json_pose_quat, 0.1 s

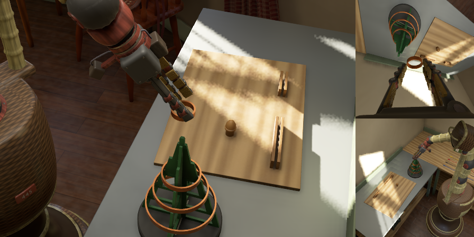R 531 217 334, 33 41 -85, -78 63 1, 49. Camera 969 -324 963, -46 55 -70, 76 65 1
{"arm": {"position": [0.531, 0.217, 0.334], "rotation": [0.247, -0.413, 0.868, 0.121], "gripper": 0.049}}

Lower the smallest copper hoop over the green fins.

{"arm": {"position": [0.556, 0.187, 0.337], "rotation": [0.249, -0.402, 0.874, 0.113], "gripper": 0.040}}
